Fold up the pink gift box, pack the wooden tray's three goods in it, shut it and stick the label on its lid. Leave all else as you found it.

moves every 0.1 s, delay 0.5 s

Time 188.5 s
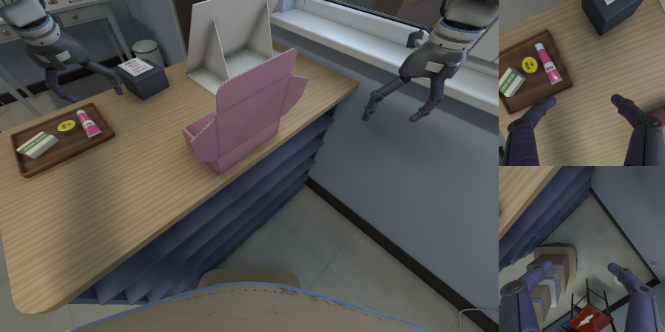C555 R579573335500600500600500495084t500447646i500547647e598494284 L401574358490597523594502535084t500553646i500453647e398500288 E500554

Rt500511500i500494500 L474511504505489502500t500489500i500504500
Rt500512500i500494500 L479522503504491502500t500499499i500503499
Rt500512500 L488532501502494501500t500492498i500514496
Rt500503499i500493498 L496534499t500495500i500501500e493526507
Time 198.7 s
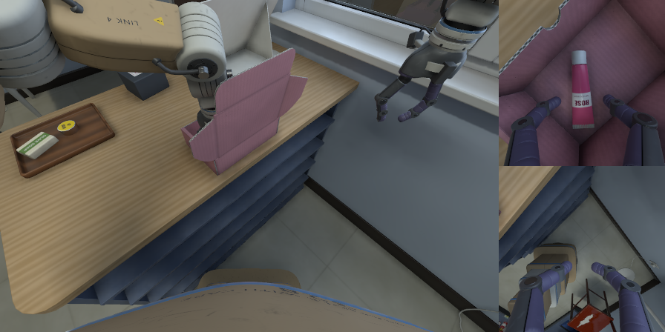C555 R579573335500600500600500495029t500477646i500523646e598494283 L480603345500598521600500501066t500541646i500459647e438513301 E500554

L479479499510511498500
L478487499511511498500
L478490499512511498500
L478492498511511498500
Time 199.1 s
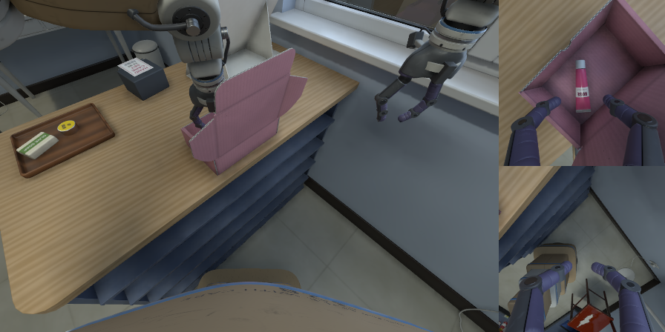C555 R579573335500600500600500495029t500477646i500523646e597494283 L479587345501597523600499500066t500541646i500459647e436505298 E500554

L478493498511512498500e460500489
L478494498511512498500e461503487
L479494498511511498500e462506487
L487495499507506498500
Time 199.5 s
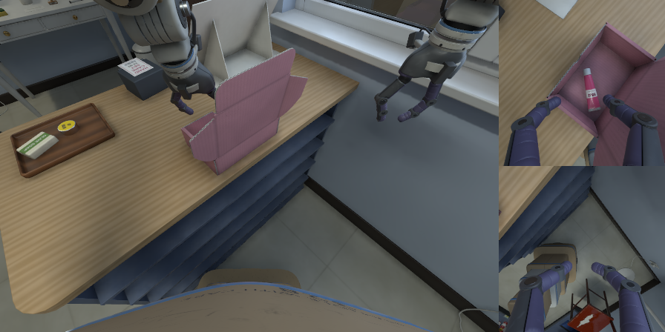C555 R579573335500600500600500495029t500477646i500523646e598494284 L472577345507593536599498484066t500541646i500459647e421498295 E500554

L495497499502502499500
hold
hold
hold
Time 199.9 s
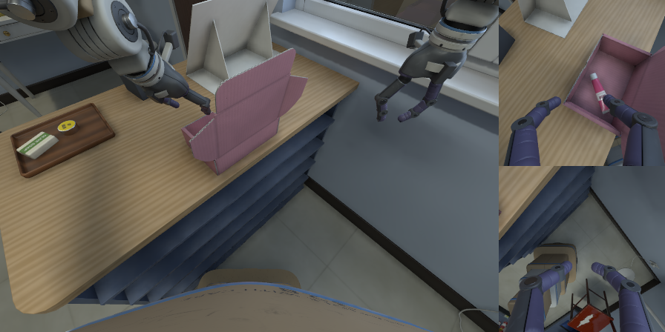C555 R579573335500600500600500495029t500477646i500523646e598494284 L463574345518585549595499467066t500541646i500459647e404498290 E500554

hold
L500499498
hold
hold
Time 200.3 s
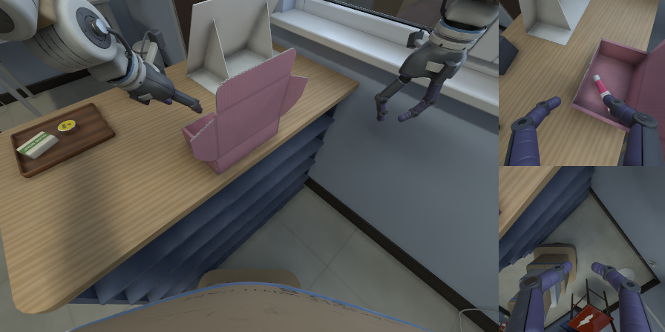C555 R579573335500600500600500495029t500477646i500523646e598494284 L460573346522582553592500462066t500541646i500459647e397499287 E500554

hold
L500499499 B498502500
B492509500
B483519500
B474529500
B467536500
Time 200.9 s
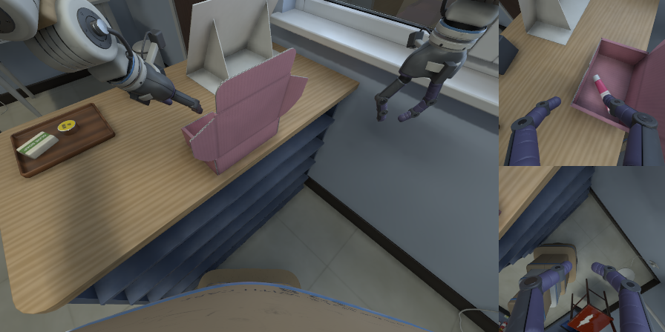C555 R579573335500600500600500495029t500477646i500523646e598494284 L460573345522582553592500462066t500541646i500459647e397499287 E500554

B462541500
B461542500
B461542500
B464540500
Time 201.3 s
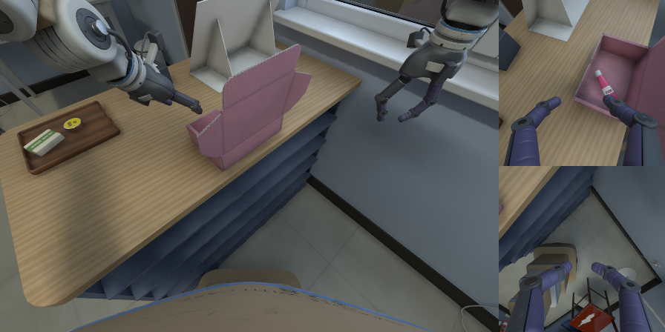C555 R579573335500600500600500495029t500477646i500523646e598494284 L459573345522582553593500462066t500541646i500459647e397499288 E500554

B469535501
B476527501
B485517500
B493508500
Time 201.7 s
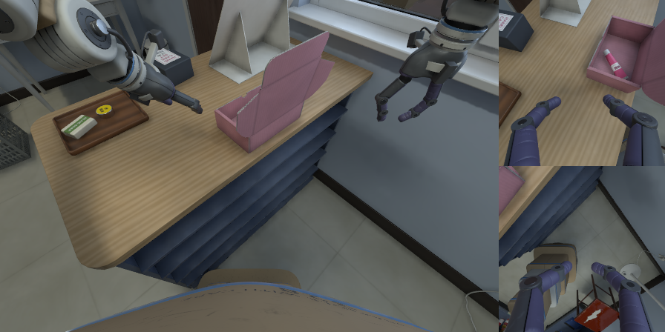C555 R579573335500600500600500495029t500477646i500523646e600494286 L460573345522582553592500462066t500541646i500459647e400499290 E500554

hold
hold
hold
hold
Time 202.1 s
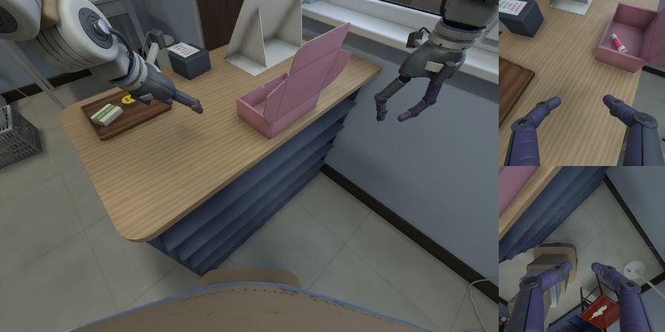C555 R580573336501600501600499495029t500477646i500523646e600495286 L460573346522582553593499462066t500541646i500459647e400499289 E500554

hold
hold
hold
L480500504
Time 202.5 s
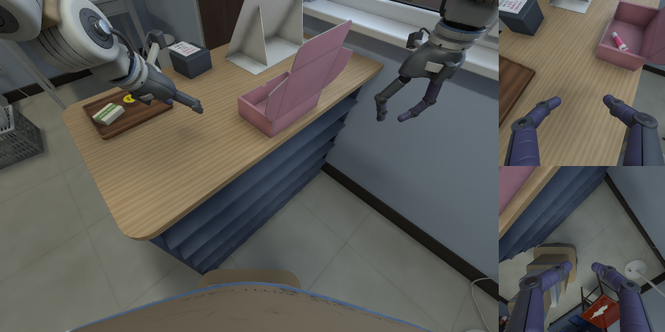C555 R579573336500600500600500495029t500477646i500523646e597495284 L460574346522582553593500462066t500541646i500459647e397499287 E500554

L461502509
L452503511
L452502512
L453502512
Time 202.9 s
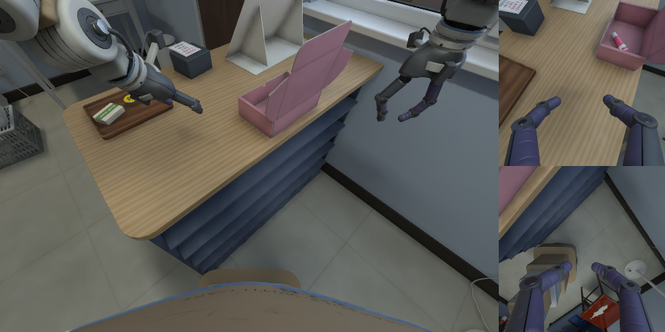C555 R579573335500600500600500495029t500477646i500523646e598494284 L460573346522582553593500462066t500541646i500459647e397499288 E500554

L454502512
L453502512e482510486
L453502512
L453502512
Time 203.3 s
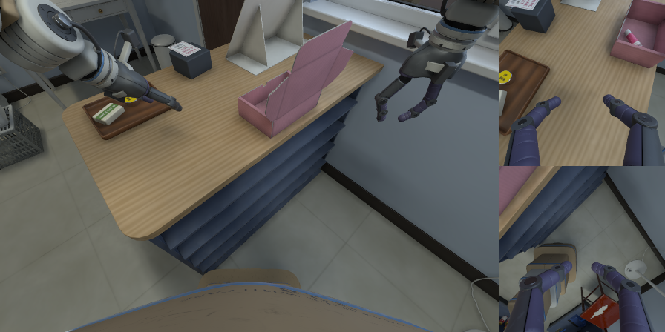C555 R579573335500600500600500495029t500477646i500523646e598494284 L444575350522582553592499462066t500541646i500459647e387503283 E500554

L455503511
L455502511
L454502512
L455502512
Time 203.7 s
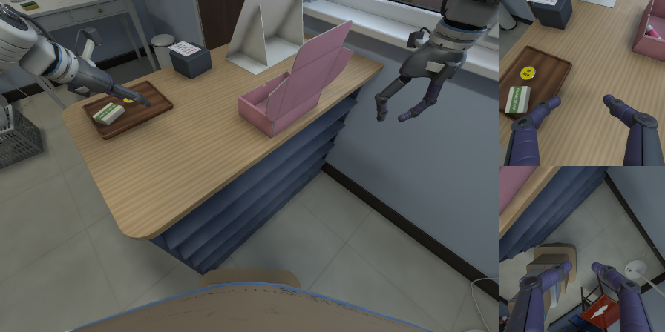C555 R579573335500600500600500495029t500477646i500523646e598494284 L424576356522582553592499462066t500541646i500459647e377509276 E500554

L454503512e503501505
L455505511e508493508
L459508511e510495511
L472521507e506507512
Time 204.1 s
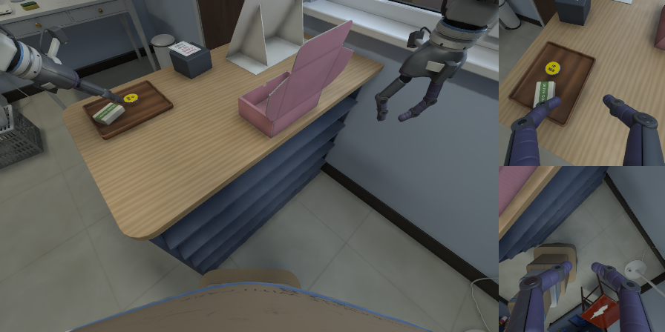C555 R579573335501600500600500495029t500477646i500523646e598494284 L404578361523582553592499462066t500541646i500459647e371513272 E500554

L488533502
L497525499
L500509498
hold
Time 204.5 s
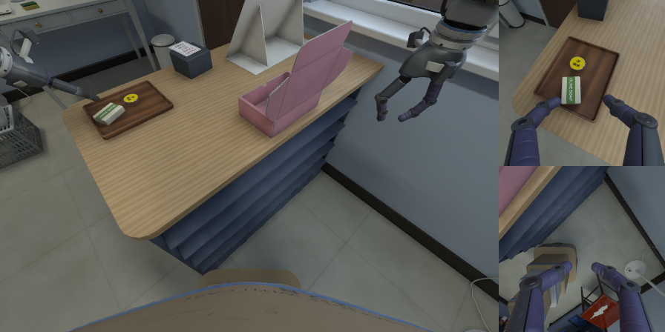C555 R579573335501600500600499495029t500477646i500523646e598494284 L384581367523582552592499462066t500541646i500459647e372514273 E500554

L502498499
hold
L502501501
L506512509
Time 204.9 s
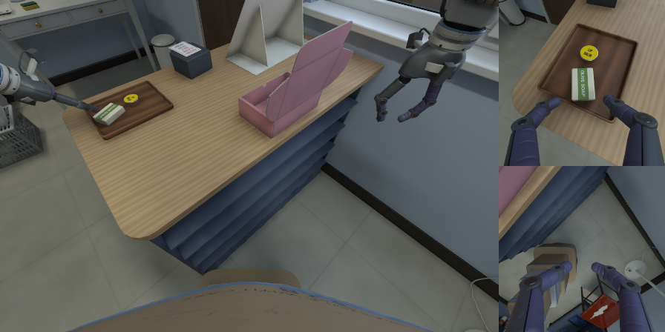C555 R579573335501600500600499495029t500477646i500523646e598495284 L379592369522582553592499462066t500541646i500459647e373518276 E500554

L510524518
L511526520
L509522516
L507517511
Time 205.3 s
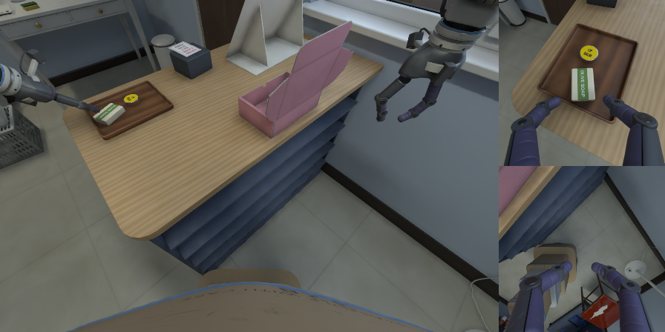C555 R579573335501600500600499495029t500477646i500523646e598495284 L379592369522582553592500462066t500541646i500459647e373518276 E500554

L506514509
L503507504
L502502500
hold
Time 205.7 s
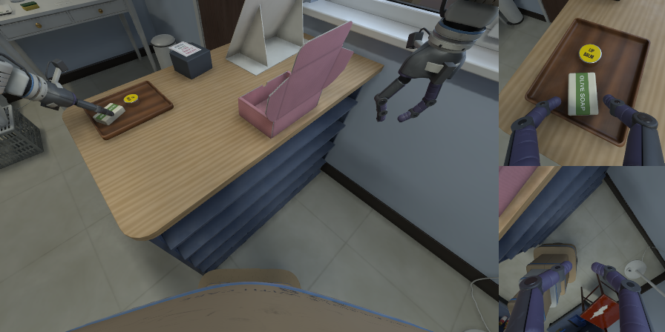C555 R579573335501600500600499495029t500477646i500523646e598495283 L382601376522582552592499462066t500541646i500459647e378524283 E500554

hold
hold
hold
L501497499
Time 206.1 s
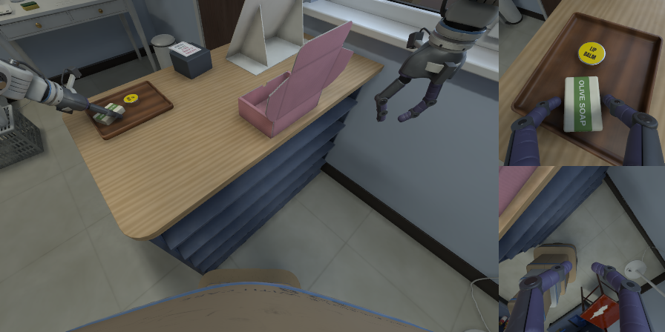C555 R579573335501600500600499495029t500477646i500523646e598494283 L384607380522582553592499462066t500541646i500459647e382530288 E500554

hold
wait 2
Lt500495500i500505500
hold
Lt500495500i500505500
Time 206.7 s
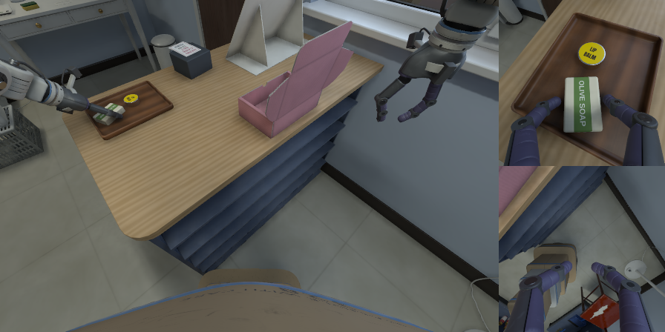C555 R579573335501600500600499495029t500477646i500523646e598494283 L384607380522582553593500462066t500541646i500459647e382530288 E500554

Lt500495500i500505500
Lt500495500i500505500
Lt500495500i500505500
Lt500499500i500501500
Lt500497499i500506499
Lt500493498i500511497
